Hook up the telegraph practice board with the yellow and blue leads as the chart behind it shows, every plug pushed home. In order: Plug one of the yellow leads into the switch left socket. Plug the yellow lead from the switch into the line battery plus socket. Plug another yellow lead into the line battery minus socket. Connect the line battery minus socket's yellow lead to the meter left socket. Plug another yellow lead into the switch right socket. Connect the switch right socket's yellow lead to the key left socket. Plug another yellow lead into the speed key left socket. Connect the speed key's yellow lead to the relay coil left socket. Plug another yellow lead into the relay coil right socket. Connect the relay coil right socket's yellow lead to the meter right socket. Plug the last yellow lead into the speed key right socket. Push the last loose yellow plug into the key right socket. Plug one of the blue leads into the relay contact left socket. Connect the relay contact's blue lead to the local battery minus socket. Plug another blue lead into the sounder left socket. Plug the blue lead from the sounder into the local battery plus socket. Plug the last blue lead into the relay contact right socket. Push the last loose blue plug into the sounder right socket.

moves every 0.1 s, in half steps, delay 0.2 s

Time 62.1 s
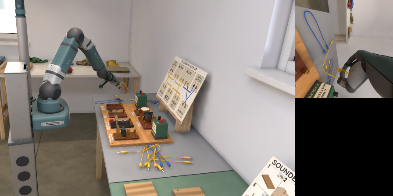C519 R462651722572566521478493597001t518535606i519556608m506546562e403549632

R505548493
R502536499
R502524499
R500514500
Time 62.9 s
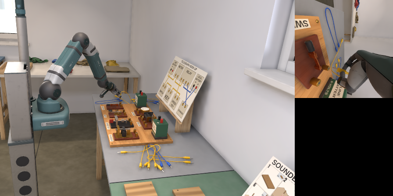C519 R464665718574565518478497598001t518534606i519556608m506546561e408556639

hold
R503500501500494487500
R502500499501488477500
R502502499500492479500
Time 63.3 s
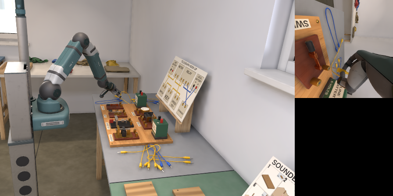C519 R465665718575564519478497597001t518534606i519556608m506546561e408556639

R502500499500496488500
hold
hold
R500506500502500499500
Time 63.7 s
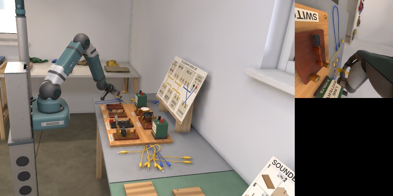C519 R465665718581554524472500596001t518534606i519556608m506546561e409557640

R500512500
R500512500502500499500
R500508500
R500508500
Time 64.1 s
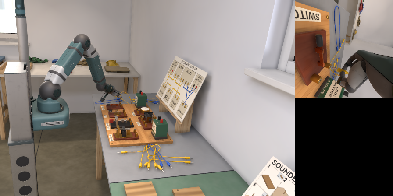C519 R465667718581554524472500596001t518534606i519556608m506546561e410558641

R500508500
R500506500
R500506500
hold
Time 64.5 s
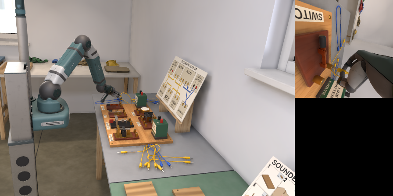C519 R465668718581553524472499596001t518534606i519556608m506546561e410560642

R500502500
hold
hold
R500504500
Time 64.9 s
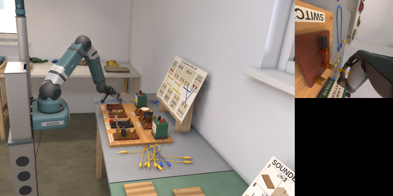C519 R465669718581553524472499596001t518534606i519556608m506546561e411560643

R500506500
R500506500
R500508500t501514492i503487491m500500501
R502512499t502516491i504485490
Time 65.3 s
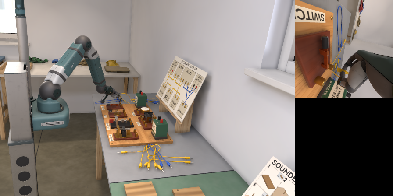C519 R465669718581553524472499596001t518534606i519556608m506546561e411561643

R502514499t503518489i504483488
R501516497t503520487i504481486
R499516498t504522485i505479484
R499518498t504523485i505478483
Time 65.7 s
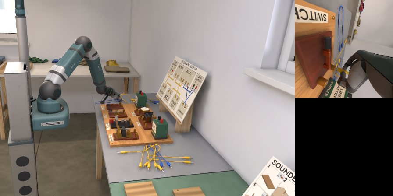C519 R465671718581553524472499596001t517535606i519556608m506546562e411562644

R501522497
R501522497
R502524499
hold
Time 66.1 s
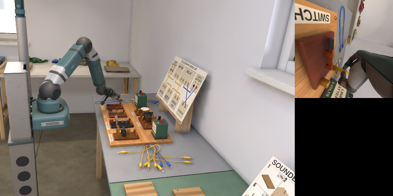C519 R465672718581553525472498596000t516535606i519556608m506546562e412563645

hold
R500510500
R501506502
R501502502
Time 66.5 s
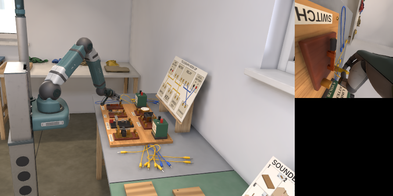C519 R465673718581553525472498596000t516535606i519556608m506546562e412564645

R501498502
hold
R501498502
hold
